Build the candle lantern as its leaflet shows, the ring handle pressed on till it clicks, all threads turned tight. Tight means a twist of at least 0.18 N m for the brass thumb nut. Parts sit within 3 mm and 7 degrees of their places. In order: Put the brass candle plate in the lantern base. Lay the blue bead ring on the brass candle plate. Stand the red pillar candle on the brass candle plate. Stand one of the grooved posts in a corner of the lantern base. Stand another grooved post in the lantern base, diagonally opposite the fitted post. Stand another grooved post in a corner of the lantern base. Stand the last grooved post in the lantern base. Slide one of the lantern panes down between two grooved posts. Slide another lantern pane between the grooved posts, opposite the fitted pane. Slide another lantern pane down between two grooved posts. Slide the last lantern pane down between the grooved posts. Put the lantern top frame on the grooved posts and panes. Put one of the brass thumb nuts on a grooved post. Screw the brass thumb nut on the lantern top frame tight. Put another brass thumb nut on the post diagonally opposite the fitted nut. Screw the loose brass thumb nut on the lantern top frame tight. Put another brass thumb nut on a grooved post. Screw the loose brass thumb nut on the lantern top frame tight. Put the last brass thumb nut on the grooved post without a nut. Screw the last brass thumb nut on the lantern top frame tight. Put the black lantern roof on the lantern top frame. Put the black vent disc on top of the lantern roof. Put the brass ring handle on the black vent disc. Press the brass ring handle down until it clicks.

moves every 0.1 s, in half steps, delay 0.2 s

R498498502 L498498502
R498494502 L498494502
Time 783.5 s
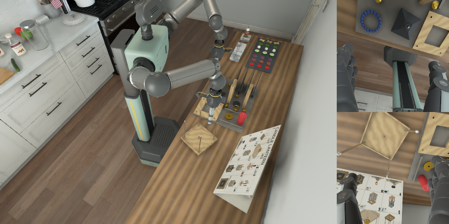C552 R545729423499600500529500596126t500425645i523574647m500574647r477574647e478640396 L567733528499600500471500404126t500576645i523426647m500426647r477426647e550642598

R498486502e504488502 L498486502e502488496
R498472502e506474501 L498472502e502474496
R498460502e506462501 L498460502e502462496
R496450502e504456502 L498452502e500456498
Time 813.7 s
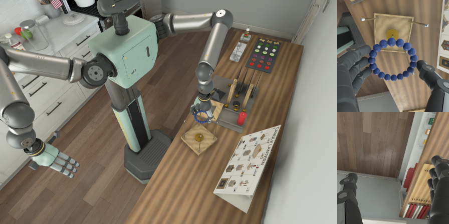C552 R373690336500600500596500474126t500425645i523574647m500574647r477574647e337600400 L531730419500600500563500423085t500552645i523454646m500449646r477453648e555628483

hold
hold
L502508504
L500516504
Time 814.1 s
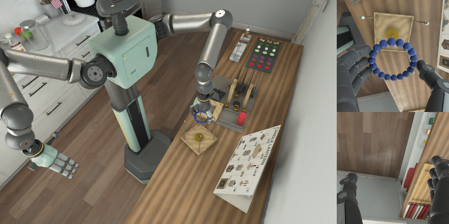C552 R372691335500600500596500474126t500425645i523574647m500574647r477574647e337600400 L530730419500600500563500423085t500552645i523454646m500449646r477453648e555628482

L498520502500502500500
L498516500
L498508502
L500502504
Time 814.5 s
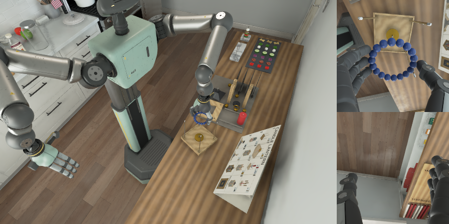C552 R372691336500600500596500474126t500425645i523574647m500574647r477574647e337600400 L530733419500600500563500422085t500552645i523454646m500449646r477453648e555630482

hold
hold
hold
hold
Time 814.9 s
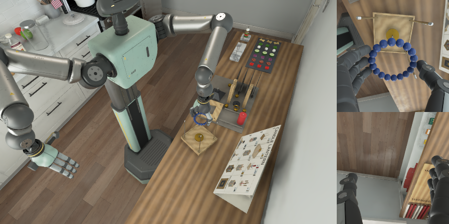C552 R372691336500600500596500474126t500425645i523574647m500574647r477574647e337600400 L530734419500600500563500422085t500552645i523454646m500449646r477453648e555631481

L500498504
L501498506
hold
R500498504
hold
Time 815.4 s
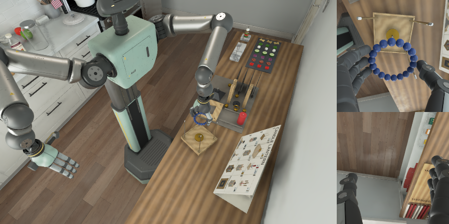C552 R372691335500600500596500474126t500425645i523574647m500574647r477574647e337600400 L530734419500600500563500422085t500552645i523454646m500449646r477453648e555631482

hold
L500516502
L500536502502498498500
L500560504
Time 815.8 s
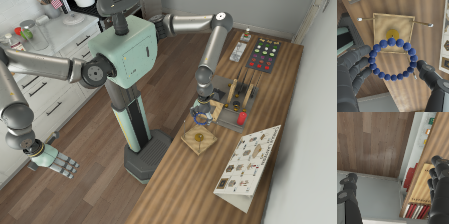C552 R372691335500600500596500474126t500425645i523574647m500574647r477574647e337600400 L531734419500600500563500422085t500552645i523454646m500449646r477453648e555631482

L500580502
L500594502500500500500
L500600504e493564475
L500606504e491564475
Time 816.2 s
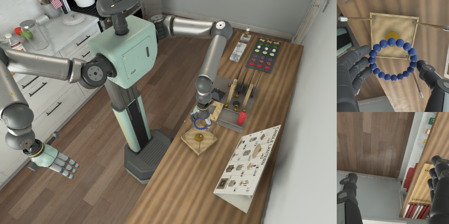C552 R372691335500600500596500474126t500425645i523574647m500574647r477574647e337600400 L531749419500600501563501423085t500552645i523454646m500449646r477453648e555639478

L500604504
L500594502
L500580502
L500558502
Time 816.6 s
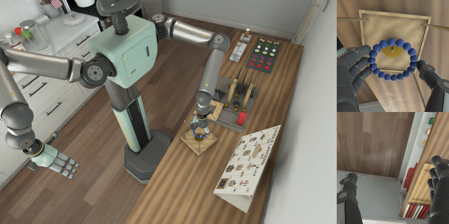C552 R372691335500600500596500474126t500425645i523574647m500574647r477574647e337600400 L530772419500600502563501423085t500552645i523454646m500449646r477453648e553652473

L500538504
L500518504
hold
hold
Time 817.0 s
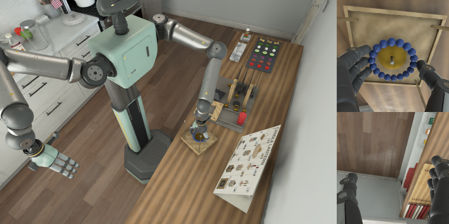C552 R372691335500600500596500474126t500425645i523574647m500574647r477574647e337600400 L531784419500600501563501423085t500552645i523454646m500449646r477453648e551663471

L498502502
L498508504
L500512504
L500512502e500516504
L500512502e499524506
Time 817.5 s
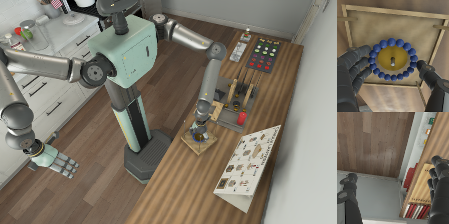C552 R372691335500600500596500474126t500425645i523574647m500574647r477574647e337600400 L530785419500600501563501423085t500552645i523454646m500449646r477453648e551664471

L500510504e499520506
hold
L500502504
hold
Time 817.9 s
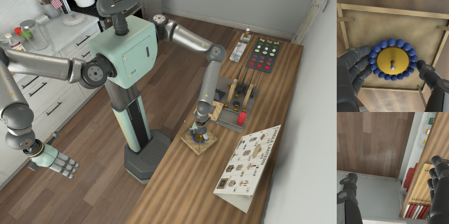C552 R372691335500600500596500474126t500425645i523574647m500574647r477574647e337600400 L530787419500600501563501423085t500552645i523454646m500449646r477453648e551667472

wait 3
Lt500493500i500503500m500507500
Lt500499500i500500501m500500501
Lt500501500i500499500m500499500r500499500
hold
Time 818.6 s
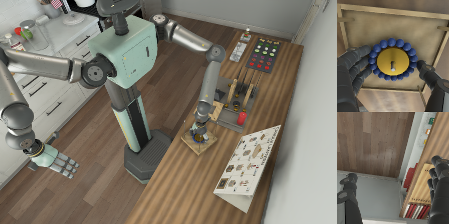C552 R372691335500600500596500474126t500425645i523574647m500574647r477574647e337600400 L530788419500600501563501423086t500553645i523454646m500449646r477453648e551668472

Lt500501500i500499500m500499500r500498500
Lt500501500r500497500
Lt500505500i500494500m500495500r500493500
Lt500508500i500490500m500493500r500487500
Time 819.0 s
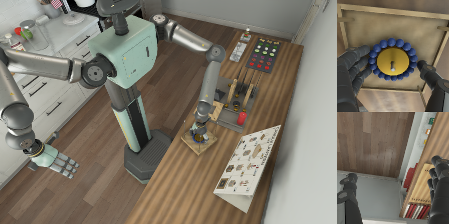C552 R372691335500600500596500474126t500425645i523574647m500574647r477574647e337600400 L530788419500600501563501423089t500554645i523452647m500447646r477453648e551668472

Lt500506500m500495500r500486499
Lt500503500m500498500r500488498
Lr500495499
Lm500501500r500502500
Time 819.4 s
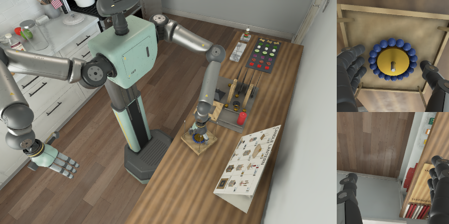C552 R372691335500600500596500474126t500425645i523574647m500574647r477574647e337600400 L530788420500600501563501423101t500560645i523443647m500441647r477441647e551668472

L500488502t500492500i500503500m500503500
L500472502t500489500i500507500m500507500r500507500
L500450502i500510500m500510500r500509500
L500430502i500511500m500511500r500511500
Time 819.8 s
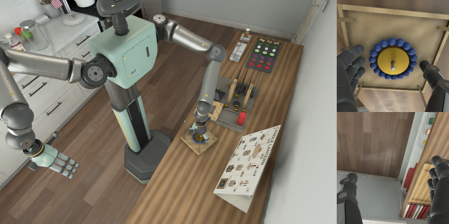C552 R372691335500600500596500474126t500425645i523574647m500574647r477574647e337600400 L530786419500600501563501423096t500557645i523444647m500443647r477440647e551667472

L498418502t500496500i500511500m500511500r500511500
L500410504t500496499i500511500m500511500r500512500
L500408504t500495499i500505500m500505500r500511500
L500410504t500493500i500504500m500505500r500505500
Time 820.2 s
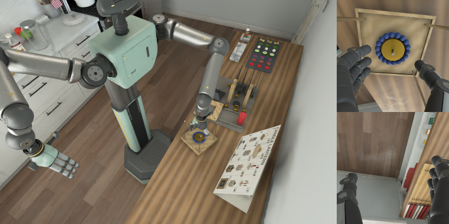C552 R372691335500600500596500474126t500425645i523574647m500574647r477574647e337600400 L530771419501600501563500423076t500549646i523456647m500455647r477452647e554659475

L500410502t500493500r500505500e505438511
L500412504t500501500i500503500m500503500r500501500
L500408504t500500499i500501500m500501500r500501500
L498410504t500498500m500501500r500501500
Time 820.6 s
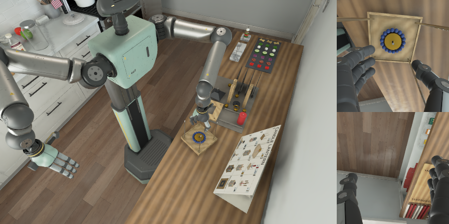C552 R372691335500600500596500474126t500425645i523574647m500574647r477574647e337600400 L530749419501600501563500423064t500543645i523461647m500461647r477461647e556643479

L507418507t500496500i500502500m500502500r500502500e493428513
L523426510t500491499i500504499m500504499r500505499e494428521
L544450519500502500500t500498500i500500499m500501500r500501500
L568484527t500499500i500499500m500499500
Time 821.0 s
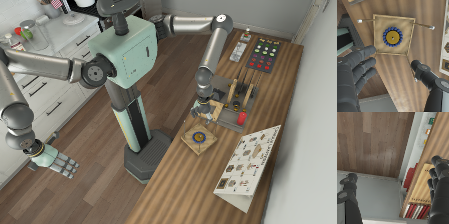C552 R372691335500600500596500474126t500425645i523574647m500574647r477574647e337600400 L532733420501600501563500423062t500542645i523462647m500462647r477462647e556633482

L587514535500502500500
L595534538
L593544536500502500500
L593546536498504500500
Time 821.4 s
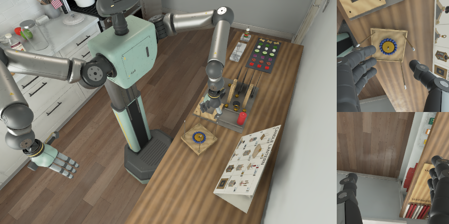C552 R372691336500600500596500474126t500425645i523574647m500574647r477574647e337600400 L549733426501600501562500422059t500539645i523462647m500463646r477463647e559630492

L591546536
L591544536
L593546538500502500500
L593546536
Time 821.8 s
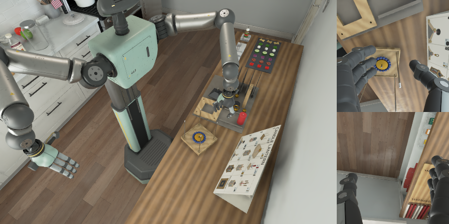C552 R372691335500600500596500474126t500425645i523574647m500574647r477574647e337600400 L567742433500600500561500421059t500539645i523462647m500462646r477463647e561635498

L595546538500502500500
L593544536498502498500
L587542535498502498500e504548500
L575538532498502500500e502554496
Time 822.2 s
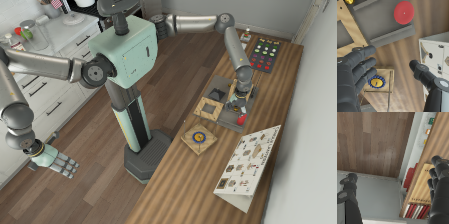C552 R372691335500600500596500474126t500425645i523574647m500574647r477574647e337600400 L587752440499600501559501420059t500539645i523462647m500462646r477463647e563641500

L560530526500502500500
L542520517
L523512508
hold
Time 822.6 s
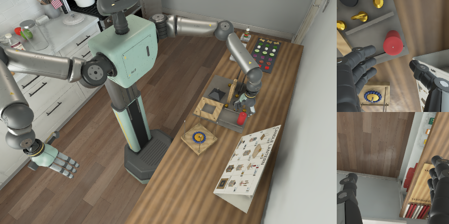C552 R372691336500600500596500474126t500425645i523574647m500574647r477574647e337600400 L602760446499600500558501419059t500539645i523462647m500462646r477463647e563651499

hold
hold
hold
L499510506
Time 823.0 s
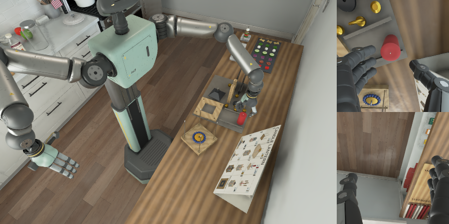C552 R372691335500600500596500474126t500425645i523574647m500574647r477574647e337600400 L604761446500600500558500419059t500539645i523462647m500462646r477463647e563652497

L499524510
L497536510
L497540508
L499542506
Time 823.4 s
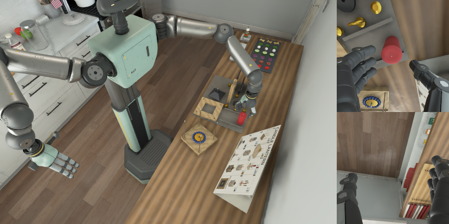C552 R372691335500600500596500474126t500425645i523574647m500574647r477574647e337600400 L604766447500600500558500419059t500539645i523462647m500462646r477463647e563655497

L500540504
L498530502
L498520502
L500510502
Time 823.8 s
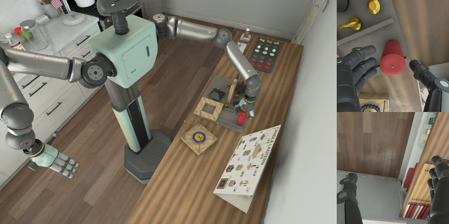C552 R372691335500600500596500474126t500425645i523574647m500574647r477574647e337600400 L604774448500600500558501419059t500539645i523462647m500462646r477463647e562660495

hold
hold
Lt500498500i500502500m500502500r500502500
Lt500495500i500505500m500505500r500505500
Lt500491500i500509500m500509500r500509500
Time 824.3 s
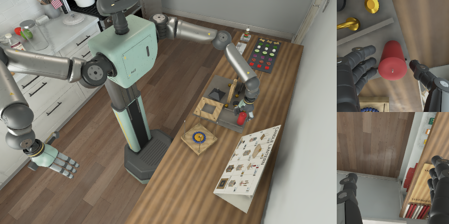C552 R372691336500600500596500474126t500425645i523574647m500574647r477574647e337600400 L604776448500600500558500419059t500539645i523462647m500462646r477463647e561662494

Lt500489500i500511500m500511500r500511500
Lt500488500i500512500m500512500r500512500
Lt500488500i500512500m500504500r500512500
Lt500501500i500512500m500499500r500512500
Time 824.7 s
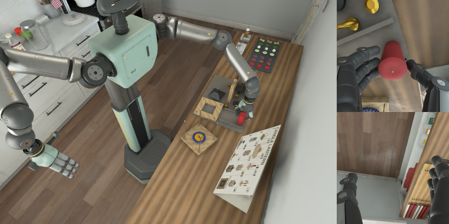C552 R372691335500600500596500474126t500425645i523574647m500574647r477574647e337600400 L604776448500600500558500419042t500531645i523473647m500471647r477473647e561662494

Lt500496499i500500499m500505499r500501500
Lt500488496i500502498m500511497r500502498
Lt500478492i500504497m500515496r500504497
Lt500477492i500507498m500515496r500507497
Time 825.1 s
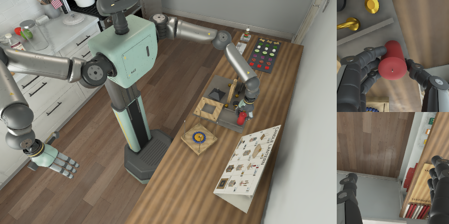C552 R372691335500600500596500474126t500425645i523574647m500574647r477574647e337600400 L604775448500600500558500419042t500530645i523479647m500470647r477480647e561662494

Li500508498m500517496r500508498
Lm500518496
hold
hold
L498482504
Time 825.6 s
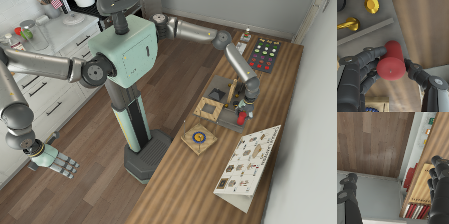C552 R372691335500600500596500474126t500425645i523574647m500574647r477574647e337600400 L604776448500600500558500419040t500527644i523480646m500470647r477481646e561662494

L498462504
L492440499498500500500
L480428496
L469422493
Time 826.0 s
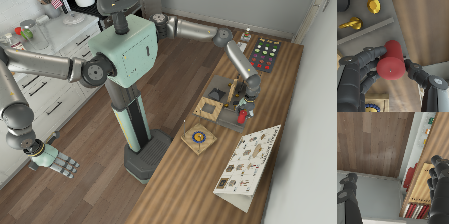C552 R372691335500600500596500474126t500425645i523574647m500574647r477574647e337600400 L603769447500600500558500419040t500527644i523480646m500469647r477481646e563657498

L457422487
L444424480500498500500
L434426477
L428430474502498502500
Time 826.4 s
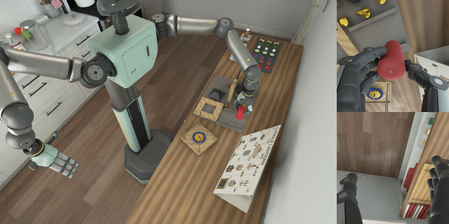C552 R372691336500600500596500474126t500425645i523574647m500574647r477574647e337600400 L596754445500600499558499419040t500527644i523480646m500469647r477481646e564649503

L423432472e494458495
L417438471500498500500
L413442471500498500500
L413446469500498502500e490462479
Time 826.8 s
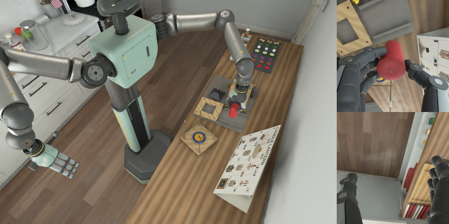C552 R372691336500600500596500474126t500425645i523574647m500574647r477574647e337600400 L580740438500600500559500420040t500527644i523480646m500469647r477481646e564640505

L411450468500498502500e485454468
L407454468e484462464
L405460466500498500500e480464458
L407464466500496502500e477460453
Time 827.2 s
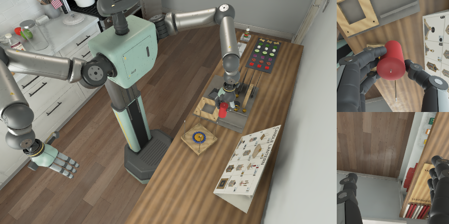C552 R372691335500600500596500474126t500425645i523574647m500574647r477574647e337600400 L561728431500600500561499421040t500527644i523480646m500469647r477481646e561631501

L409468468e477470451
L415474471500498500500i500507498m500519495e479482454
L426480476500498500500e481490456
L448486482e479482466
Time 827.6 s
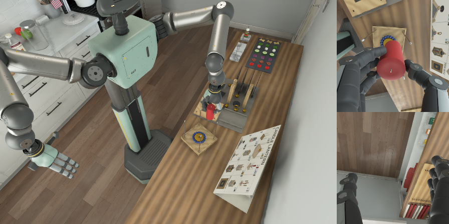C552 R372691335500600500596500474126t500425645i523574647m500574647r477574647e337600400 L541721423500600500562500422040t500527644i523480646m500469647r477481646e557623492

L465490490e480474476
L482494496e487482487
L494496501e495494493
hold
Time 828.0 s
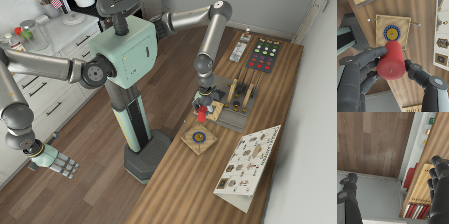C552 R372691335500600500596500474126t500425645i523574647m500574647r477574647e337600400 L531719419500600500563500422039t500527644i523480646m500470647r477481646e553619485

hold
L502512502502500502500
L502532500
L502554498502500502500
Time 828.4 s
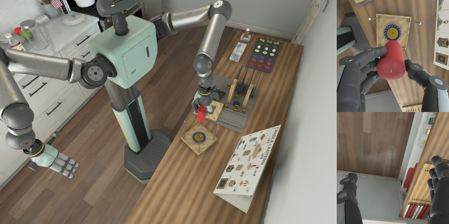C552 R372691335500600500596500474126t500425645i523574647m500574647r477574647e337600400 L531719419500600500563500422039t500527644i523480646m500470647r477481646e552618485

L502570500502500500500
L502586502
L500592504
L500596504e501558474
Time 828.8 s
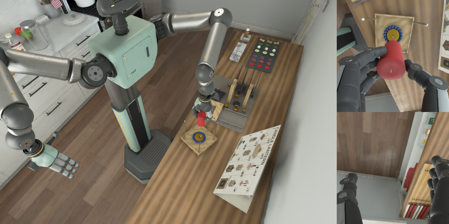C552 R372691335500600500596500474126t500425645i523574647m500574647r477574647e337600400 L531732418499600502563503422039t500527644i523480646m500470647r477481646e553625481

L500592502e499556476
L500586504e498554480
L500570504e497546486
L500548502
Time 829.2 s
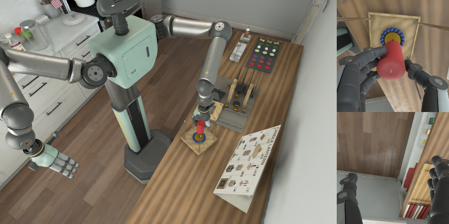C552 R372691335500600500596500474126t500425645i523574647m500574647r477574647e337600400 L531753419499600502563503422039t500527644i523480646m500470647r477481646e554638476

L500532502
L500514504
hold
hold
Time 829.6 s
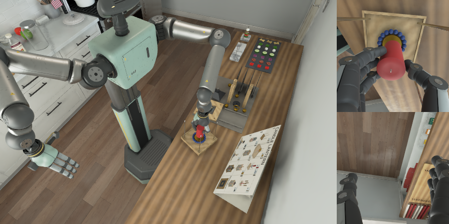C552 R372691335500600500596500474126t500425645i523574647m500574647r477574647e337601400 L531763418499600502563502422039t500527644i523480646m500470647r477481646e553646473

hold
L500504502
L500510504502500502500
L498514504
L498514504
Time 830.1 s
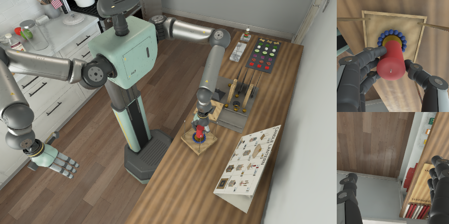C552 R372691335500600500596500474126t500425645i523574647m500574647r477574647e337601400 L531764418499600502563502422039t500527644i523480646m500470647r477481646e553647473

L500516504
L500518502
L500516502i500506498m500520494
L500512504
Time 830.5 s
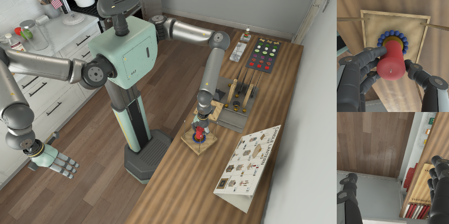C552 R372691335500600500596500474126t500425645i523574647m500574647r477574647e337601400 L531767419498600503563504422039t500527644i523480646m500470647r477481646e553649472

hold
L500500502
hold
hold
